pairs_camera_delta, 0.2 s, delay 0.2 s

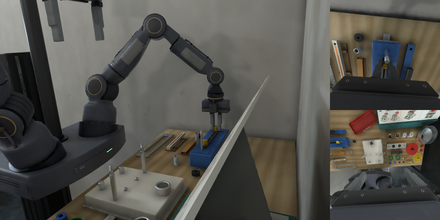R -182 -162 525, 7 96 26, -44 26 -86, 110. L 223 75 1057, 7 96 26, 89 5 -45, 17. Base. Camera 445, -7 -96 -26

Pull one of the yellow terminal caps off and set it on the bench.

R: position x=-1 y=+0 z=+0 rotation rx=+0.0 ry=+0.0 rz=-0.1 | L: position x=-2 y=-14 z=-4 rotation rx=+0.0 ry=+0.0 rz=+0.0 grip=-17 | base forward=+0 left=+0 turn_left=+0.0
